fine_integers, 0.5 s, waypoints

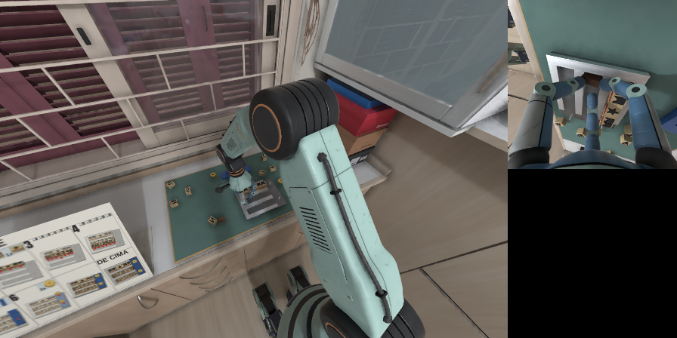R 420 54 50, -21 -12 -97, 91 -39 -15, 22, tips 0 -21 146, 15 12 145, -15 9 144. Base. Camera 49 179 685, 60 -26 -75, -40 -92 0
41970,5401,4957,-25752,-17294,3806,2224,0,-2137,14609,1487,1177,14520,-1457,880,14427,0,0,0

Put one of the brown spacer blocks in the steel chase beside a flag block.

41866,5445,4653,-25690,-17222,4024,1807,0,-1773,14467,1431,814,14448,-1426,869,14413,6,3,0
